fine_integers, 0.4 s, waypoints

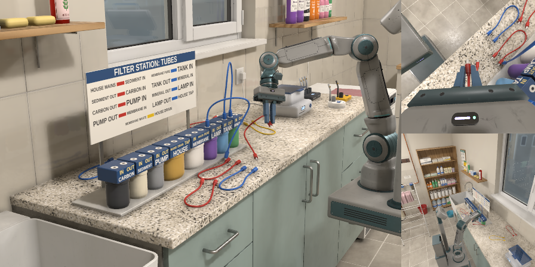R 368 312 1038, -27 37 -89, 51 84 19, 13. Base. Camera -689 1969 1523, 62 -74 -26, -77 -64 -2
36824,31233,103776,-6897,-26518,-4236,1254,0,0,0

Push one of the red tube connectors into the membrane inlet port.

40036,30197,107923,-4230,-31622,-3500,0,15,-1,-2
